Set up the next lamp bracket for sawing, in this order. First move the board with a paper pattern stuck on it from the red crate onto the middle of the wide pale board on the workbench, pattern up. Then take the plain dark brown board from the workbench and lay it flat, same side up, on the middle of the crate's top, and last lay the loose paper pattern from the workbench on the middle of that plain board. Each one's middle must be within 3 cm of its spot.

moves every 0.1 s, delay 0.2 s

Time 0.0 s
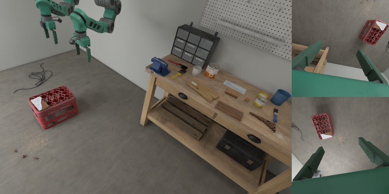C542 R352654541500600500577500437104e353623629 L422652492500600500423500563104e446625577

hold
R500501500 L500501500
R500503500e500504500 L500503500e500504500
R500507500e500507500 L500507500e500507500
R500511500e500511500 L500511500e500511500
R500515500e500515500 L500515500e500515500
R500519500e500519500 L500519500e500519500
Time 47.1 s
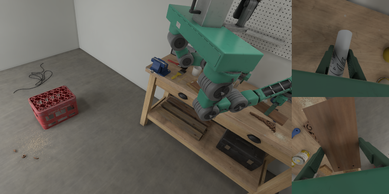C542 R730666425500600500421500439099e644634405 L748690546530589535577500437029e635638515

L464482458
L461491455
L460492455
L461487456
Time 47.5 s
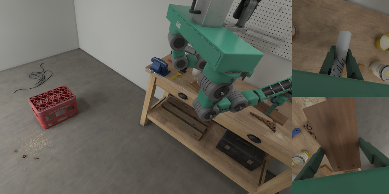C542 R730666425499600500421500439099e644634405 L737681533529589535577500436027e624642509

Re500499500 L464477462500499501497e475506489
R501499500500500499500 L466467467
L471456474500500501500
L475450481
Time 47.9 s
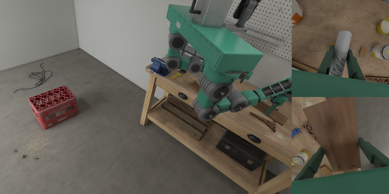C542 R730666425499600500421500439099e644634405 L722674517529589536577500437034e613645504

L480446487
L483446492499501500500
L487454494
L491466497
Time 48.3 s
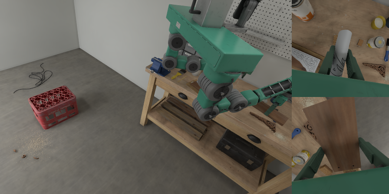C542 R731666425500600500421500439099e644634405 L712652509530589535577500436031e610638503

L496483499
L499493500
hold
hold
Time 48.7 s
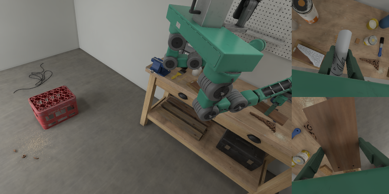C542 R731666425500600500421500439099e644634405 L710643509530589534576499435031e611634502

hold
B499502502
B496506506
B491512513
B485518521
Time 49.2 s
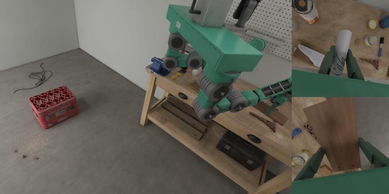C542 R730665427500600500421500438099e643634406 L709643510529589534577499436031e610634503

B479525528
B475531535
B470536541
B467540546
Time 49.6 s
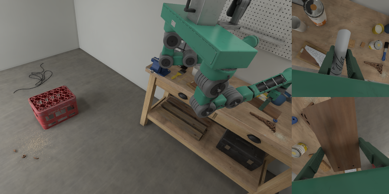C542 R722665446500600500426500433099e636634418 L694643527527589537582499442031e595634512

B463544551
B459548556
B456550559
B454553563
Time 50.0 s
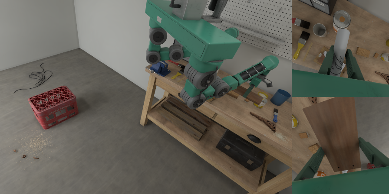C542 R705666475500600500435500424099e622634440 L667643552522589540588499453031e567634527

B453554564
B452556565
B452555565
B452555565
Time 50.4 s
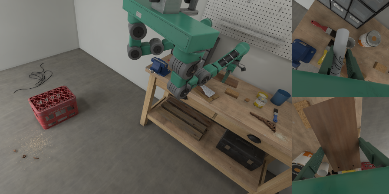C542 R674666513500600500450500413099e598634464 L623643582514589543595499470031e529634539

B453554563
B455552560
B458549558
L501500499500500501500 B461546554
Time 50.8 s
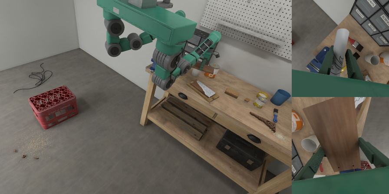C542 R636666545500600500467500405099e571634482 L573643604506589545599499488031e489634544

B464543549
B468539544
B473533539
B477528533
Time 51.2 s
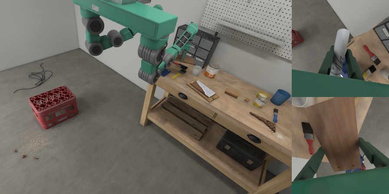C542 R596666568500600500484500401099e547634494 L525643615498589545600500505031e457633542

B482522525
B487516518
B493509511
B498504505
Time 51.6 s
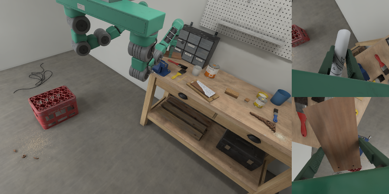C542 R578666575500600500491500400099e534634498 L503643617494589545599500512031e440633539

B501505504
R501499500 B503512510
B504520518
B505528526
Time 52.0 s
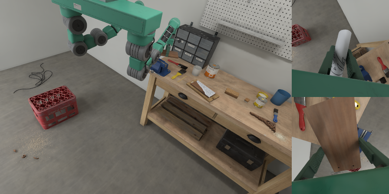C542 R575665578500600500493500400099e531634501 L499643618494589545599500514031e436633540

B505536532
B506543538
B507550544
B508555549
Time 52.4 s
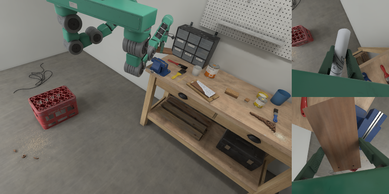C542 R553665598500600500502500400099e518634516 L474643630489589544597500524031e420633547

B509560554
B509563556
B509567560
B509570562
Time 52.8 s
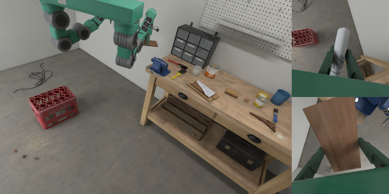C542 R515666626500600500518500402099e493634539 L431643646483589542592500538031e391633555

B510573565
B510574566
B510573566
B509572565
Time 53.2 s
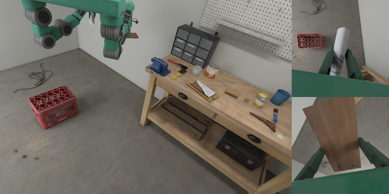C542 R462666651500600500536500407099e457634562 L377643655475589538584500555031e355633558

B509571564
B509569561
B509566558
B509561555
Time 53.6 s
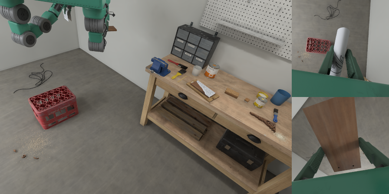C542 R414666664500600500551500414099e419634577 L329643654469589533574500568031e319633555

B508556551
B508550545
B507544539
B506537533
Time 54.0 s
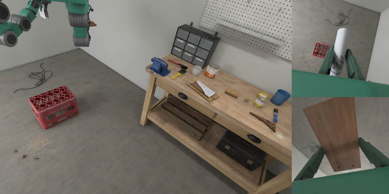C542 R366666670500600500563500423099e386634584 L283643647465589528562500578031e290633547

B505531528
B504523521
B502514513
B500506506
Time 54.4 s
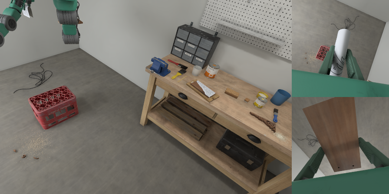C542 R337666669500600500570500429099e367634586 L257643639462589525555500584031e275633541

hold
hold
hold
hold
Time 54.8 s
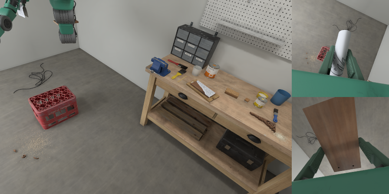C542 R333666669500600500572500430099e365634586 L253643637462589524553500585031e274633540

hold
hold
R500501500 L500502500
R500505500e500505500 L500506500e500506500
R500511500e500511500 L500511500e500511500
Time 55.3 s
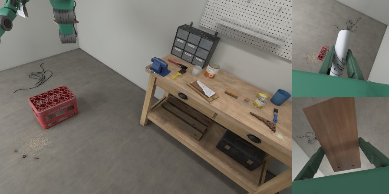C542 R333666669500600500572500430099e365634586 L253643637462589524553500585031e274633540

R500517500e500517500 L500516500e500517500
R500520500e500520500 L500520500e500520500
R500525500e500524500 L500525500e500524499
R500527500e500526500 L500528500e500526499
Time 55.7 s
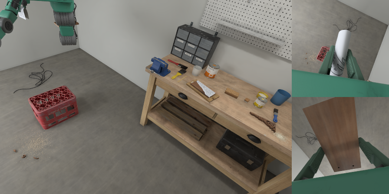C542 R333672669500600500572500430099e365640586 L253649637462589524553500585031e273639540

R500527500e500526500 L500527500e500526499
R500525500e500525500 L500526500e500525500
R500523500e500524500 L500524500e500524500
R500523500e500524500 L500524500e500524500
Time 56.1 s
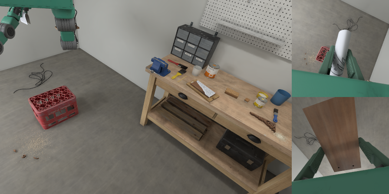C542 R333683669500600500572500430099e365651585 L253660637462589524553500585031e273649539

R500523501e500523500 L500523500e500524500
R500524501e500524500 L500524500e500524500
R500523500e500524500 L500524500e500524500
R500524500e500525500 L500525501e500525500
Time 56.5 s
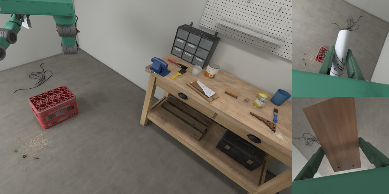C542 R333692669500600500572500430099e365660585 L253669637462589524553500585031e273659539

R500524500e500524500 L500525500e500525500
R500524500e500524500 L500524500e500525500
R500524500e500524500 L500524500e500524500
R500523500e500524500 L500524500e500523500
